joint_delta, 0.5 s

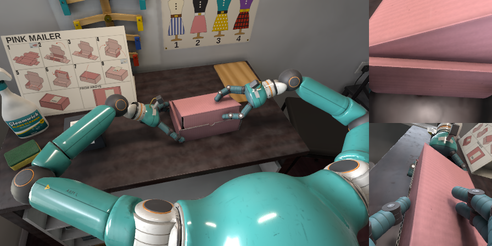R joints 72 71 -25 122 119 -50 40, 445 -43 111, 4 92 -39, 95 8 30, 54, tips 0 -34 146, 12 34 147, -12 40 147. L joints 75 81 -40 113 126 -53 42, 482 116 29, 5 -81 -59, -100 -6 0, 126, tips 0 84 139, 12 -86 139, -12 -80 143. Torso joints 369. Base. Camera -67 216 662, 64 -15 -75, -22 -98 1

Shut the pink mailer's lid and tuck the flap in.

R617531426509490449748495t500499500i500501500m500488499 L500499499498500501504500t500479509i500502502m500533509 B500500500
